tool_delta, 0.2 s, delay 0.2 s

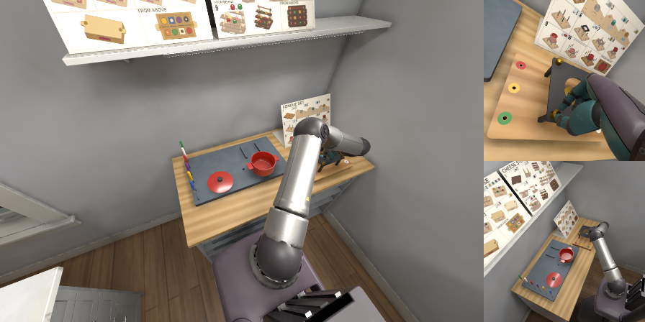R 477 689 606, -1 100 -1, -6 1 100, 1, tips 15 35 124, 16 57 126, 7 44 74, -10 40 66, -22 39 59. Base. Camera 832, 0 76 65, 100 0 0

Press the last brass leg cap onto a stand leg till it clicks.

R499500503500500500499t500503500i500500500m499500500r500500501l501500500 B500500500
